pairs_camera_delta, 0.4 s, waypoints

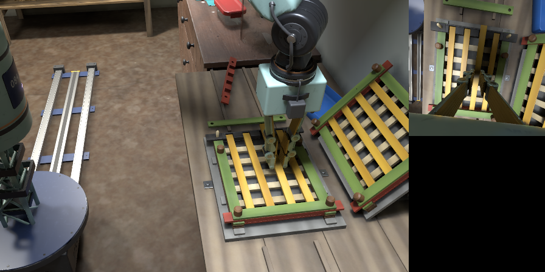R 173 50 979, 0 74 68, 99 -9 10, 17. Camera 706, -1 -78 -63

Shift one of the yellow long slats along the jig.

position x=-3 y=-21 z=+10 rotation rx=-2.7 ry=+0.2 rz=-0.1 grip=-17
